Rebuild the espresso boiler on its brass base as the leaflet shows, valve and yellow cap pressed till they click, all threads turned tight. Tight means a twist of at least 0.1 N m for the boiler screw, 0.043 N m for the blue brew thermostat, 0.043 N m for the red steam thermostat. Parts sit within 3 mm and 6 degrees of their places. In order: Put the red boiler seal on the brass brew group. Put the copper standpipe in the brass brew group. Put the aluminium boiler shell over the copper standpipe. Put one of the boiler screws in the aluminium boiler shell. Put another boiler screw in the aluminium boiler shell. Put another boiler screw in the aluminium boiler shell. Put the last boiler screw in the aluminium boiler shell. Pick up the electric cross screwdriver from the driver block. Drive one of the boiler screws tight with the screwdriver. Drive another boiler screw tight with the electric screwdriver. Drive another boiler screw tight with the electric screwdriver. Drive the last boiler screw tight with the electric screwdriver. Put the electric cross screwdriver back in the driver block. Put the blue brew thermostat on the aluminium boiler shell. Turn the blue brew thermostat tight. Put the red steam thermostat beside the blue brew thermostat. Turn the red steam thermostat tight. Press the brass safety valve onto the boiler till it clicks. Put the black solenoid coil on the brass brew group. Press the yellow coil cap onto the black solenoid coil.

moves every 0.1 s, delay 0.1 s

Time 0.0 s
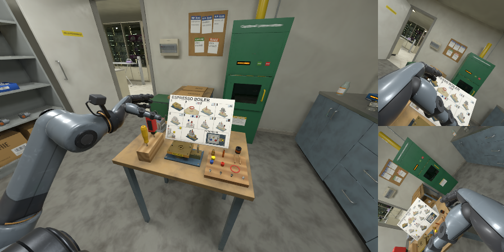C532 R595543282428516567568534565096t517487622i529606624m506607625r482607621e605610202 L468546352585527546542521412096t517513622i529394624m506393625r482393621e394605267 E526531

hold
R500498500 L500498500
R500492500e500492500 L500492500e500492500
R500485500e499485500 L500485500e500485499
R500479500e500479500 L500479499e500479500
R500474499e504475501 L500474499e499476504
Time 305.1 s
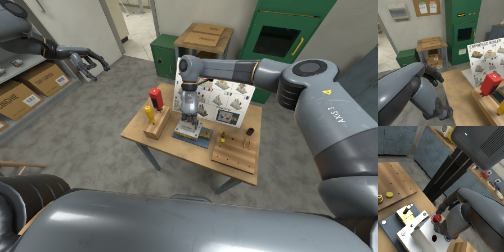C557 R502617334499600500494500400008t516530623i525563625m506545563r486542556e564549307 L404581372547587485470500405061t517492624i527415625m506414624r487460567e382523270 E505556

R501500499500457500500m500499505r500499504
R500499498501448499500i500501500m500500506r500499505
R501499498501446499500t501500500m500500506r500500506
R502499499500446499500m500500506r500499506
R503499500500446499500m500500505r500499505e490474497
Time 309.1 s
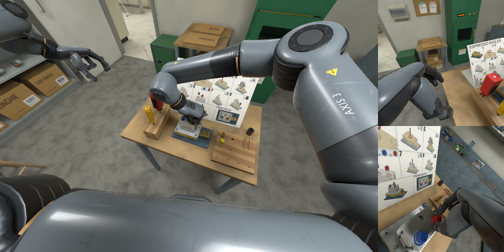C557 R504617334500600500600500497004t516532623i525559625m506545564r487542557e553533307 L404581372547587485470500405061t517492624i527415625m506414624r487460567e382523270 E505556

hold
R500500501500499500500t502508498i499492498
Rt501502500i500498500
Rt500499500i500501500
R501500500500499500500t500499500i500501500
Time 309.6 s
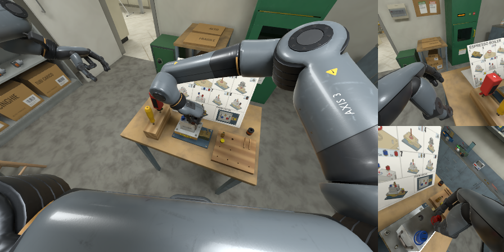C557 R504617334500600500600500498005t516531624i525560625m506545563r486543557e552533307 L404581372547587485470500405061t517492624i527415625m506414624r487460567e382523270 E505556

Rt501498500i500502500
R500500500500496500500t501498500i500502500
R501500500500480500500t501496500i500504500
R502500500500463500500m500500501
R502499500500456500500t500499500i500503500m500499505r500499504
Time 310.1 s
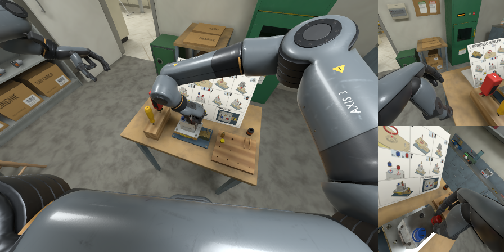C557 R504617334500600500598500520011t517527624i525563625m506545563r486543557e554531306 L404581371547587485470500405061t517492624i527415625m506414624r487460567e382523270 E505556

R501499500500454500500m500500506r500499505
R501499501500454500500m500500506r500499505
R501500501500458500500m500500506r500499505
R501500500500474500500m500499505r500499505
Rm500499504
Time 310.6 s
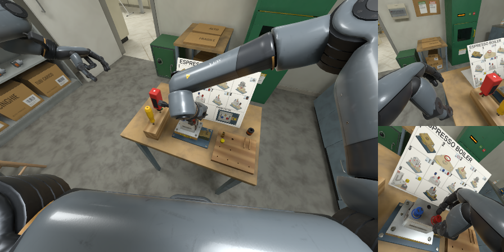C557 R505617334500600500552500585012t517527624i525565625m506544572r487541564e565521303 L404581372547587485470500405061t517492624i527415625m506414624r487460567e382523270 E505556

hold
Rm500500501
Rt500503500i500496500
Rt500505500i500494500
Rt500505500i500494500
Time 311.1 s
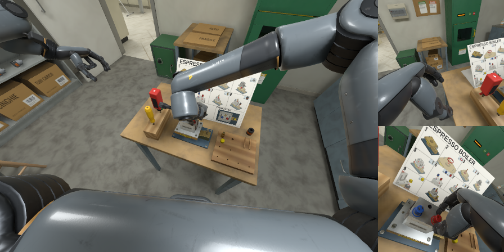C557 R505617334500600500550500586009t517528624i525564625m506544575r487540566e566521302 L404581372547587485470500405061t517492624i527415625m506414624r487460567e382523270 E505556

Rt500505500
R500500500500501500500t500503499i500496498
Rt500507498i499491497m500500498r500500498
R500500500500504500500t501512496i499487495m500500497r500500497
R500500500500520500500i499487495
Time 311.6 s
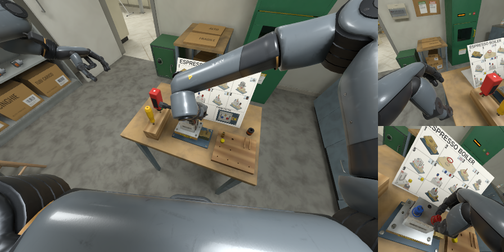C557 R505617334500600500552500585004t516531624i525559625m506544574r487540565e566521302 L404581372547587485470500405061t517492624i527415625m506414624r487460567e382523270 E505556

R499499499500537500500t502513496i499487495m500500497r500500497e477511507
R499499499500545500500m500500497r500500497
R499499498500545500500t505513497m500500497
R498499499500545500500t507512497m500500497r500500497
R498499499500543500500
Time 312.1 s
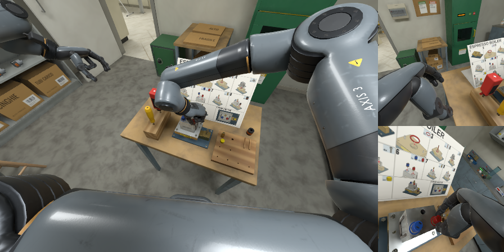C557 R505617333500600500595500530001t512533623i524558624m506544569r487540561e556528305 L404582372547587485470500405061t517492624i527415625m506414624r487460567e382523270 E505556

R498499501501527500500t509511497m500500497r500501497
hold
Rt509511497m500500497r500501498
R500500500500499500500
hold
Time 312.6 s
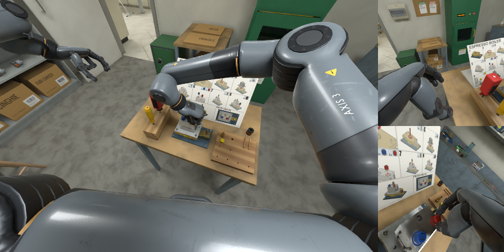C557 R504617333500600500600500498000t512534623i524557624m506544565r487542557e552534307 L404581372547587485470500405061t517492624i527415625m506414624r487460567e382523270 E505556

Rt509511497m500501499r500501499
hold
hold
R500500501500500500500
hold
hold
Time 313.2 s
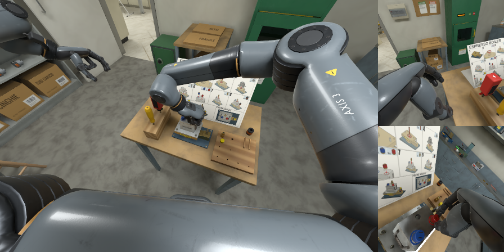C557 R504617332501600499600499498000t516535623i524557624m506545564r486543556e552534307 L404581372547587485470500405061t517492624i527415625m506414624r487460567e382523270 E505556

hold
Rt503506498i499493498
Rt501501500i500499500
Rt500499500i500501500
Rt500498500i500501500
Rt501498500i500502500
Rt501498500i500502500
Rt501494500i500507500m500499503r500499503
Rt502493500i501508500m500499507r500499505
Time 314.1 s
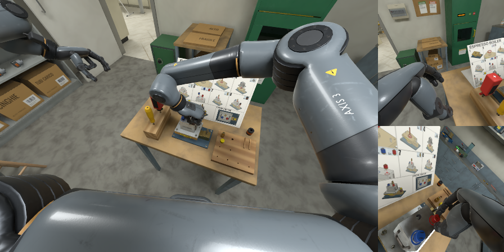C557 R504617332501600499600499498005t516531623i525560625m506545564r486543556e553534307 L404582372547587485470500405061t517492624i527415625m506414624r487460567e382523270 E505556

Rt501493500i500506500m500499507r500500506
Rt500498500m500500506r500499506
Rm500500505r500499505
hold
Rr500499502
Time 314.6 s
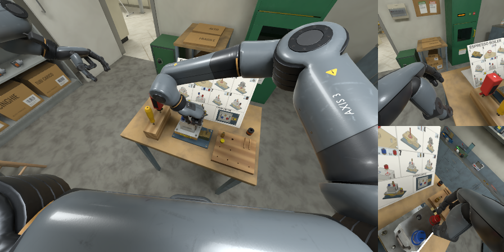C557 R504617332501600500600499498014t517525623i525567625m506543573r487541564e553534307 L404582372547587485470500405061t517492624i527415625m506414624r487460567e382523270 E505556

hold
hold
R500489501
R500476502
R500466501e502474494
R500463500e500467491
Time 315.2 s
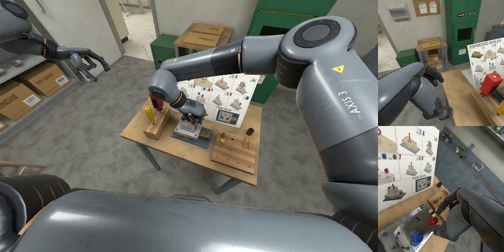C557 R504612333501600500600499498014t517525623i525567625m506543575r487540566e553531306 L404582371547587485470500405061t517492624i527415625m506414624r487460567e382523270 E505556

R500466500e500471491
R500472500500500500500e500477492
R500484500e499486494
hold
hold
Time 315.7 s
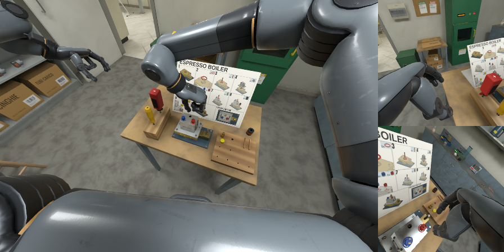C557 R504596333500600500600500499014t517525623i525567625m506543575r487540566e553517302 L404582372547587485470500405061t517492624i527415625m506414624r487460567e382523270 E505556

hold
R509506497503501501500i500501500
R518513493506502502500
R527519490510503504500
R533524489514505505500
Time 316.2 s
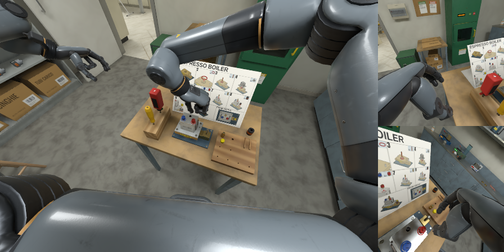C557 R508599332499600504600501497014t517525623i525568625m506543575r487540566e557517301 L404581372548587485470500405061t517492624i527415625m506414624r487460567e382523270 E505556

R538529486518507505500
R541532484521507505500
R542533484522508505500
R541532484522508505500
R537530486519507504500
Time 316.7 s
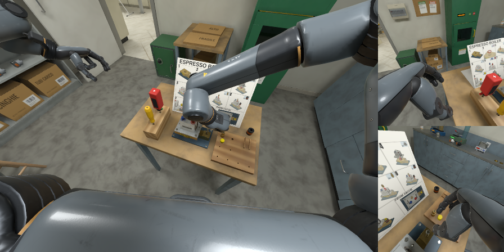C557 R528615326492591540598514488014t516525623i525568625m506543575r487540566e573516298 L404581372547587485470500405061t517492624i527415625m506414624r487460567e382523270 E505556

R531528489515505503500
R523526494511504501500e497513507
R515523498507503500500
R508519502504502500500
R503514504
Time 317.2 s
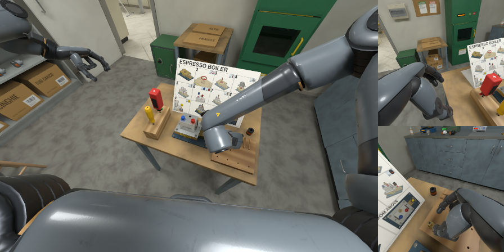C557 R543630322492577563596522484014t516525623i525568625m506543575r487540566e575523301 L404581372547587485470500405061t517492624i527415625m506414624r487460567e382523270 E505556

R501507503
hold
hold
hold
R499506505
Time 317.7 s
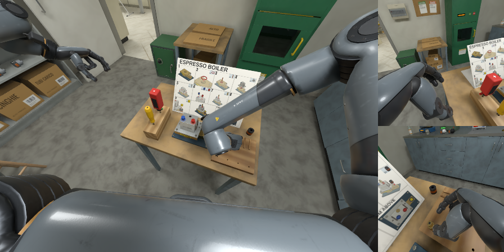C557 R544634323493576564596523484014t516525623i525568625m506543575r487540566e574526302 L404582372547587485470500405061t517492624i527415625m506414624r487460567e382523270 E505556

R498512509
R498514511
R498514511
R499512509
R499508507
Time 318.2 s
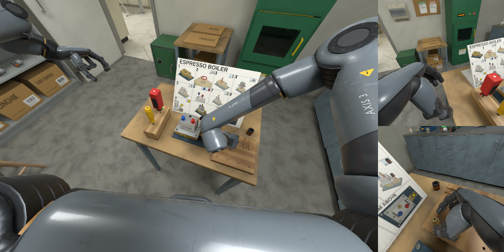C557 R543640328493577564596522484014t516525623i525568625m506543575r487540566e572531303 L404582372547587485470500405061t517492624i527415625m506414624r487460567e382523270 E505556

R500504504
R500501501
hold
hold
Rt500504500i499496500
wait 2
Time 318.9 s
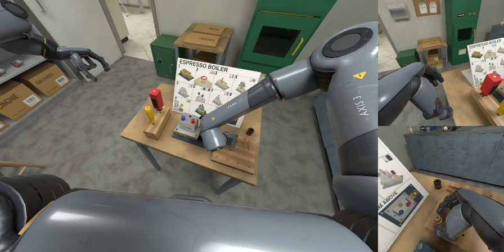C557 R543642330493576564596523484013t516526623i525567625m506543575r487540566e572533304 L404582372547587485470500405061t517492624i527415625m506414624r487460567e382523270 E505556

Rt500503500i499496500
R500500500500500499500i499496500
Rt500503500i499496500
Rt500503500i499496500
Rt500503500i499496500
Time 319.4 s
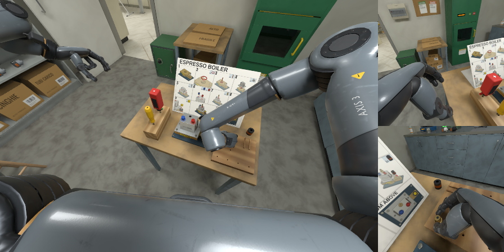C557 R543642330494577564596522484005t517531623i525561625m506543575r487540566e571533304 L404582372547587485470500405061t517492624i527415625m506414624r487460567e382523270 E505556

Rt500503500i499495500
Rt501502500i500497499
Rt501509497i499491496m500500498r500500498
Rt502515495i499485493m500500497r500500497
Rt502517494i499484493
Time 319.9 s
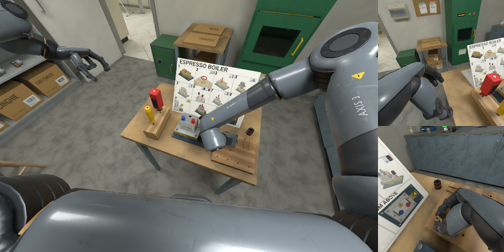C557 R543642330494577564596522484002t517533623i524558625m506544574r487540566e571533304 L404581372547587485470500405061t517492624i527415625m506414624r487460567e382523270 E505556

Ri499483493m500500497r500500497
Rm500500497r500500497
Rt504515495m500500497
Rm500500497r500500497
R500494500
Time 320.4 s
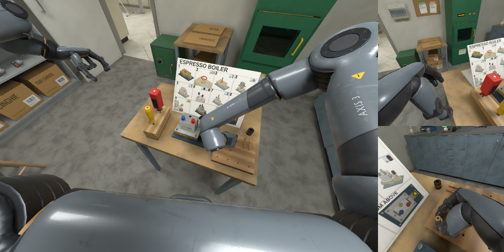C557 R543642330494577564596522484000t515535623i524557624m506544569r487540561e571533304 L404582372547587485470500405061t517492624i527415625m506414624r487460567e382523270 E505556

R500483500m500500497r500501497
R495473507500495500500
R488466518500486500500t505516495m500500497
R481466526499478500500m500501498r500501499
R477470531500472501500
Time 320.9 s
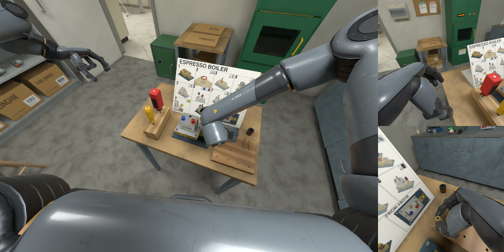C557 R540631334487577563597522493000t515535623i524557624m506544565r487541558e574524301 L404581372547587485470500405061t517492624i527415625m506414624r487460567e382523270 E505556

R475473531500468501500
R473474526500467500500m500501499r500501499e508476485
R470474517500468500500e507478485
R467474509500467501500e508479484
R464475501500468501500
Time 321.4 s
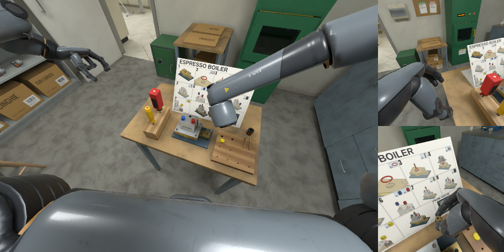C557 R525616347455577545585522547000t515535623i524557624m506545563r486542557e578510293 L404582372547587485470500405061t517492624i527415625m506414624r487460567e382523270 E505556

R463476494500471501500
R464481492500475501500
R468489492500481501500t506515495
R477498493500488501500
R489508496
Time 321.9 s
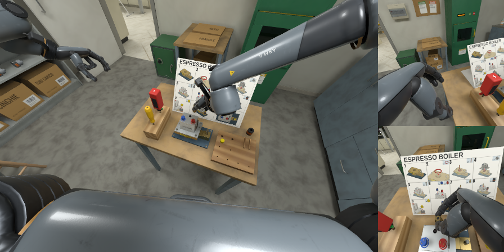C557 R505605344438577518552522582000t515535623i524557624m506545563r486543556e578503289 L404581372547587485470500405061t517492624i527415625m506414624r487460567e382523270 E505556

R497511499500499500500
hold
hold
hold
hold
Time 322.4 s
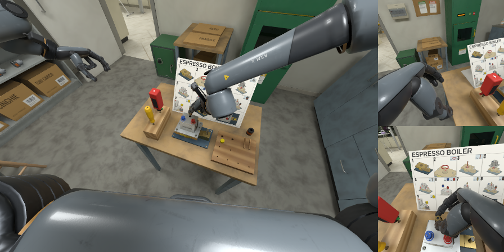C557 R502608343438577515548522585000t516535623i524557625m506545563r486543556e577505291 L404581371547587485470500405061t517492624i527415625m506414624r487460567e382523270 E505556

R500501500499500500500
R500504500498500501500e497500501
R500505500498500502500
R500505501498500501500
R501504500
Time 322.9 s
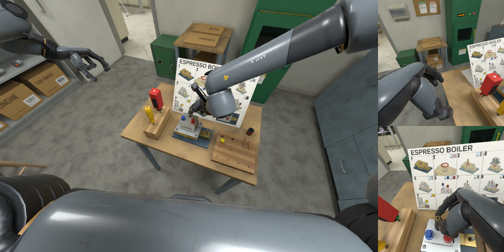C557 R502610343436576514548525584000t516535623i524557625m506545563r486543556e577506291 L404581372547587485470500405061t517492624i527415625m506414624r487460567e382523270 E505556

hold
R500501499
R500502500
hold
R500501500
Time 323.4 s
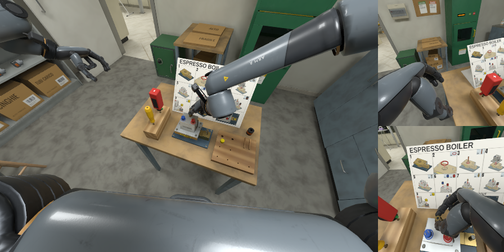C557 R502611343436576513548526584000t516535623i524557625m506545563r486543556e576506292 L404581372547587485470500405061t517492624i527415625m506414624r487460567e382523270 E505556

R500502500t506516495
R500503499
R500504499
R500506499
R500507499
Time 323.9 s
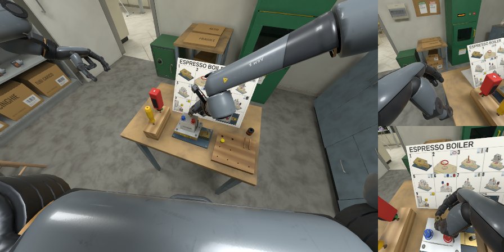C557 R502612344436576513548526584000t516534623i524557625m506545563r486543556e577507292 L404581372547587485470500405061t517492624i527415625m506414624r487460567e382523270 E505556

hold
R500499500
hold
R500499500
hold
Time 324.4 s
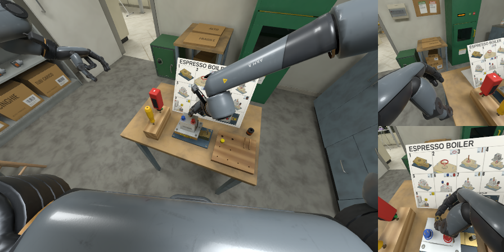C557 R502612343436576513548526584001t517534623i524557625m506545563r486543556e577508292 L404582372547587485470500405061t517492624i527415625m506414624r487460567e382523270 E505556

hold
hold
R500502499
R500504499
R500506499
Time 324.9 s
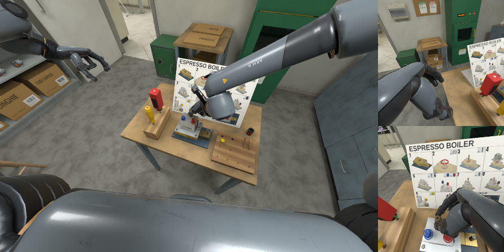C557 R502612343436576513548525584001t517534623i524557625m506545563r486543556e577508293 L404581372547587485470500405061t517492624i527415625m506414624r487460567e382523270 E505556

R500508499
R501510499499500500500
R501511499
hold
R501508498
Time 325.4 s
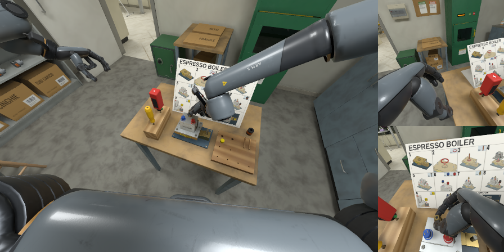C557 R502614344436576514548525584001t518534623i524557624m506545563r486543556e577510294 L404581372547587485470500405061t517492624i527415625m506414624r487460567e382523270 E505556

hold
hold
R500509498
R500511498
Rt501517494
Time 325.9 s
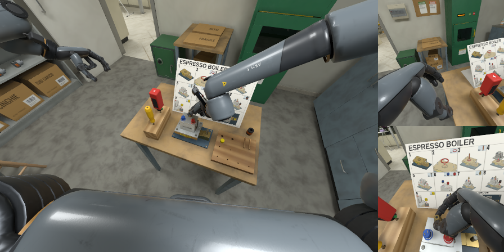C557 R502614344436575514548525584001t519534623i524557624m506545563r486543556e577510294 L404581372547587485470500405061t517492624i527415625m506414624r487460567e382523271 E505556

hold
hold
R500502499
R500498499
R500497499
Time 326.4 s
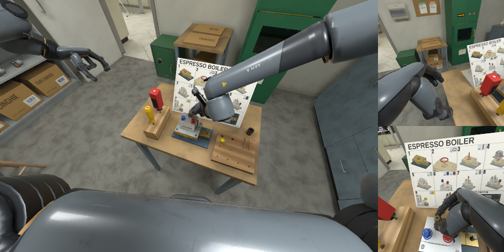C557 R502615344436576513548526584001t516533623i524556624m506545563r486543556e577510294 L404581372547587485470500405061t517492624i527415625m506414624r487460567e382523270 E505556

hold
hold
Rt503513496i499488495
Rt501504499i499496499
Rt500499500i500501500
Rt500498500i500501500
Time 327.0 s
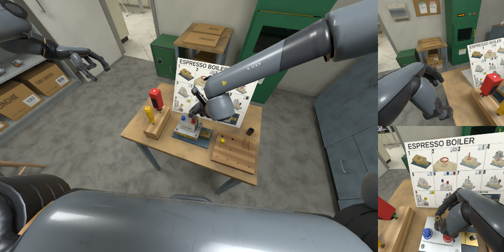C557 R502614343436576513548526584001t516533623i524557624m506545563r486543556e577509293 L404581371547587485470500405061t517492624i527415625m506414624r487460567e382523270 E505556

Rt500498500i500501500
Rt500498500i500501500
Rt501495500i501505500m500499502r500499502
Rt501496500i501507499m500499505r500499505
Ri501505500m500500506r500498506
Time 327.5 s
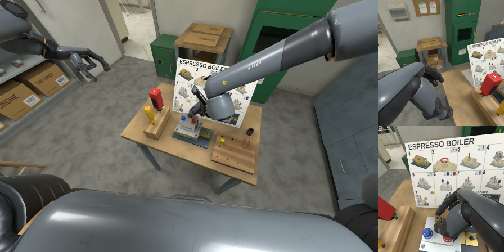C557 R502614343436576513548526584008t516529623i525562625m506545564r487542557e577509293 L404581372547587485470500405061t517492624i527415625m506414624r487460567e382523270 E505556

Rm500500506r500498506
Rm500500506r500499505
Rm500499505r500500504
hold
Rm500500502
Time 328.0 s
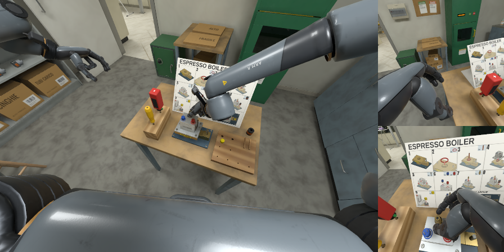C557 R502614343436576513548526584011t516527623i525566625m506544574r487540566e577509293 L404581372547587485470500405061t517492624i527415625m506414624r487460567e382523270 E505556

Rm500500501
R501499500t500497500i500503500
R506490499t501491500i501509500
R514483497t500487500i501512500
R529487495501501501500t500490500e522488481
R543497493501503502500
R552508492502504502500
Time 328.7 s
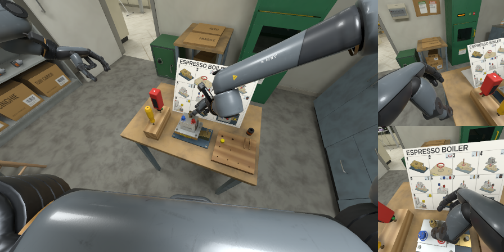C557 R509609342436576514548526584028t517516623i526577625m506544575r487540566e583505288 L404582372548587485470500405061t517492624i527415625m506414624r487460567e382523270 E505556

R555516492502504502500e554526474
R556519492503505502500e561539465
R555520492504506502500e559544456
R555519491504506503500e547541451
R556519491504507503500e534529451
